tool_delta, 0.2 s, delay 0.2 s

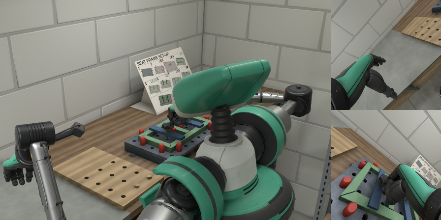R 35 688 1425, -23 96 18, -76 -30 57, 0, tips 21 44 80, 18 45 123, 6 43 74, -10 40 66, -22 39 60. L -309 535 749, 0 100 1, 64 0 -77, 96, tips 15 12 123, 21 -106 124, 4 -106 125, -13 -107 122, -28 -104 102. Base. Camera 804, 0 40 92, 100 -1 0

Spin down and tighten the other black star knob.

R502501500500500500501t500500500i500502501m500500500r500500501l500500500 L501500499500500500500 B500500500
